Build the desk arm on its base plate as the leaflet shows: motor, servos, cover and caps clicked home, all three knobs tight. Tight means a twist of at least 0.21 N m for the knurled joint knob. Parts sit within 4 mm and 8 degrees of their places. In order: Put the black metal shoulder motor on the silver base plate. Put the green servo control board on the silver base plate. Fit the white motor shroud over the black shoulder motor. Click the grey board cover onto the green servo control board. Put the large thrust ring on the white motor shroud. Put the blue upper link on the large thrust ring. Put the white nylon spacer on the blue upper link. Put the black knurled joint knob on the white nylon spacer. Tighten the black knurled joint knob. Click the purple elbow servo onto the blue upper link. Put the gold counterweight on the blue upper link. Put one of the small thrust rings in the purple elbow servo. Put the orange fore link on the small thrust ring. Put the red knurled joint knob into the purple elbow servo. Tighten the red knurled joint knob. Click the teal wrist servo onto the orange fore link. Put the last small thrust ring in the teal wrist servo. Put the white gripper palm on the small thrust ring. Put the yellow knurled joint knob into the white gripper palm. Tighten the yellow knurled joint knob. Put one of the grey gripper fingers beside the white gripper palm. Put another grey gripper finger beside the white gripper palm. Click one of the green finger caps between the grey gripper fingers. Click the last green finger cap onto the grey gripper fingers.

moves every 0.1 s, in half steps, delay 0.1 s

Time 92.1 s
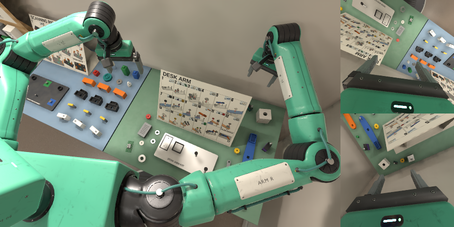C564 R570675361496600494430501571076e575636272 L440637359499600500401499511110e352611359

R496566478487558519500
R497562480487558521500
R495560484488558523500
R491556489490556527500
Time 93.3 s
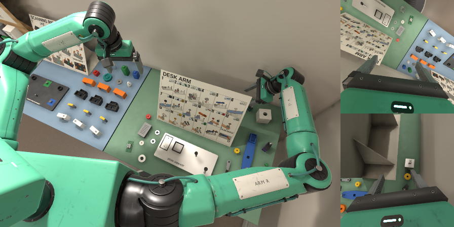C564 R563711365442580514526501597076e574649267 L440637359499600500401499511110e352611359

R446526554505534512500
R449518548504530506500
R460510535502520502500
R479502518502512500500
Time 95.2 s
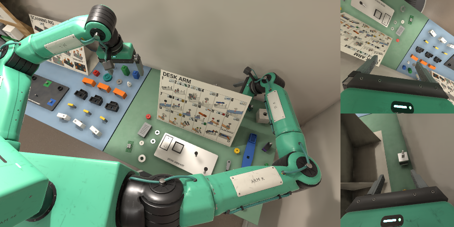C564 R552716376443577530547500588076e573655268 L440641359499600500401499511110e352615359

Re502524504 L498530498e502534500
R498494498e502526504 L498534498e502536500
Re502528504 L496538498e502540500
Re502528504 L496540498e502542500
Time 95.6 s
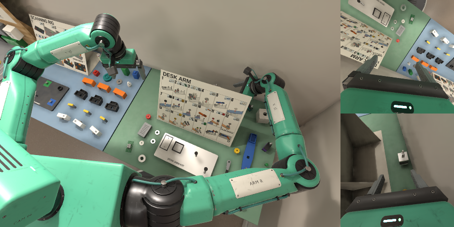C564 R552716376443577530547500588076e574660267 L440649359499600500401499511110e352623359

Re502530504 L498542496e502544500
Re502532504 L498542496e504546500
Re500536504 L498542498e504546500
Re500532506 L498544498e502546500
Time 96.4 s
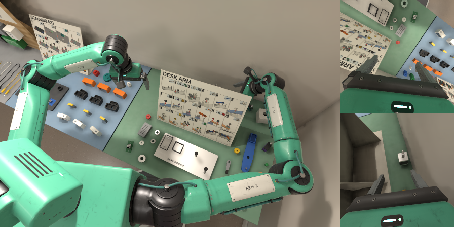C564 R552716376443577530547500588076e575671266 L440667359499600500401499511110e352640359

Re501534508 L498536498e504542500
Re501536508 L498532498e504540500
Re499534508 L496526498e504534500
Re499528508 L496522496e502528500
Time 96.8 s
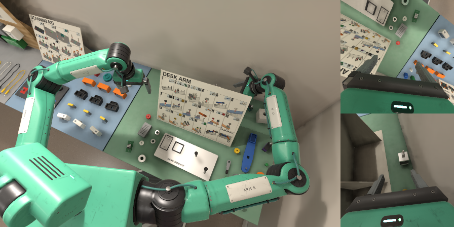C564 R552716376443577529546500589076e576678266 L440674359499600500401499511110e352648359

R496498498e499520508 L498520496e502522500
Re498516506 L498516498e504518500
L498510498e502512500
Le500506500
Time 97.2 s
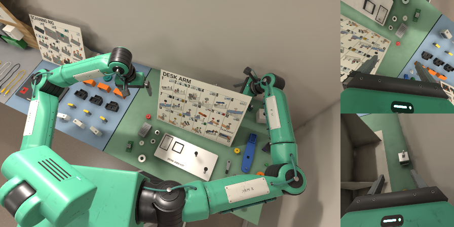C564 R552716376443577529546500589076e576681266 L440678359499600500401499511110e352651359

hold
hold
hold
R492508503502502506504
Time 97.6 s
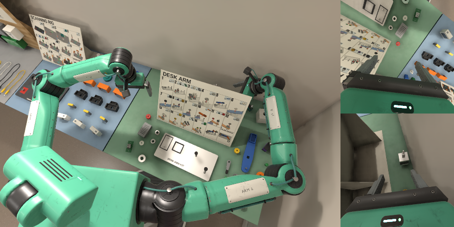C564 R552716376443577529546500589076e576681266 L440678359499600500401499511110e352651359

R485516509507504512500
R477524514509506519500
R473528518514506523500
R471532520516506525500
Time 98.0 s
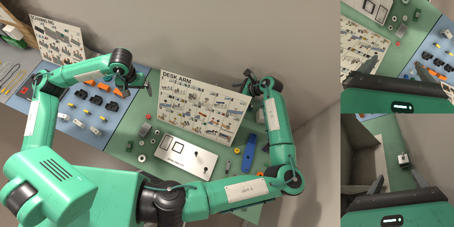C564 R549720378436569535549501587080e575684265 L440678359499600500401499511110e352651359

R471532520516506525500
R471532520516506525500
R471530518516506525500
R475526516514506521500
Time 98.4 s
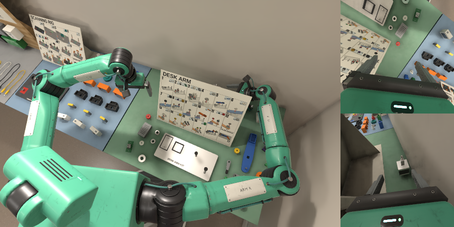C564 R543727383427552544552500585080e574691265 L440678359499600500401499511110e352651359

R483520511509506515500
R490510505505504510500
hold
R498496498
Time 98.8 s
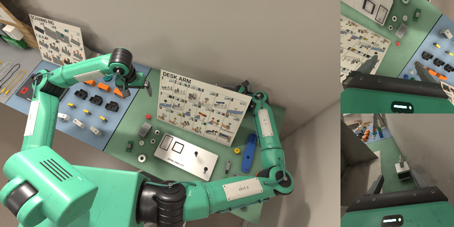C564 R540731385424541550555501583080e573695265 L440678359499600500401499511110e352651359

hold
hold
R498498502502498498500
R496498506
R495498508500500498500
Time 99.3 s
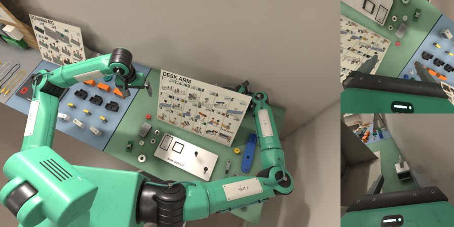C564 R540731385424542549554500584080e572696266 L440678359499600500401499511110e352651359

R492500507
R488502505
R488502503
R488502503
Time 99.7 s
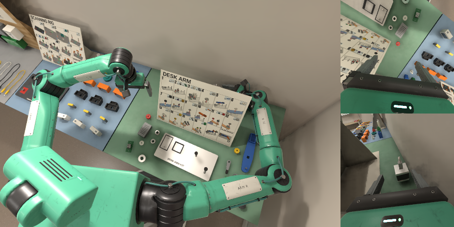C564 R539732387424542549555500584080e572696268 L440678359499600500401499511110e352651359

R490502503
R490502503
R490502503
R488502503
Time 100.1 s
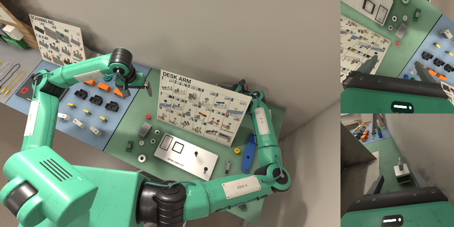C564 R537733388424542549555500584080e571697268 L440678359499600500401499511110e352651359

R488502503
R490500503
R490500503
R488502503
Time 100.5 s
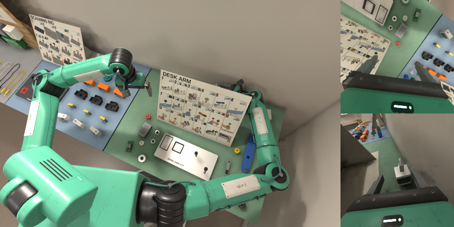C564 R535734389424542549555500584080e571698269 L440678359499600500401499511110e352651359

R488502503
R488502503
R490500503
R492500501
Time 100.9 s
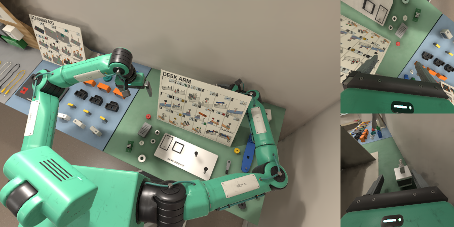C564 R533735390424542549555500584080e570699270 L440678359499600500401499511110e352651359

hold
hold
hold
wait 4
R500498498500500500460
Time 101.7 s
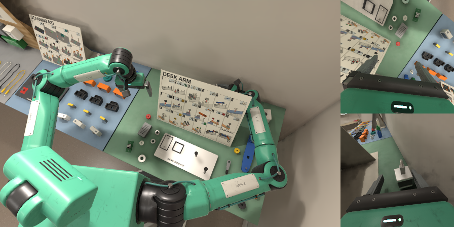C564 R533735390424542549555500584080e570699270 L440678359499600500401499511110e352651359

R500498498500500500460
R498498496500500500460
R496498496500500500460
R498498498500500500490
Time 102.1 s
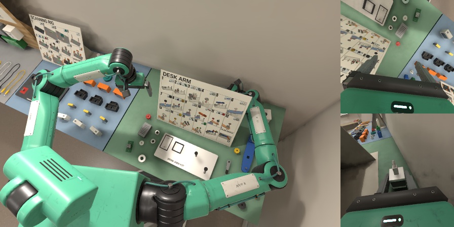C564 R533735390424542549555500584042e570699270 L440678359499600500401499511110e352651359

R498498498500500500490
R498498498500500500490
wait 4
R500486496
R503472490
R519454483
R534448475
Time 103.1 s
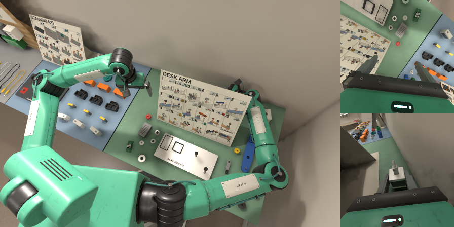C564 R534732389424543549555501584042e572696268 L440679359499600500401499511110e352651359

R548446470
R548452472
R537464479
R521478486
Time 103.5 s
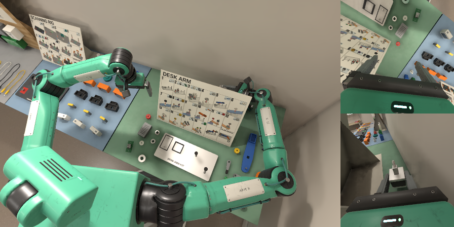C564 R544723384424542549555500584042e574691264 L440678359499600500401499511110e352651359

R510486493
hold
hold
hold
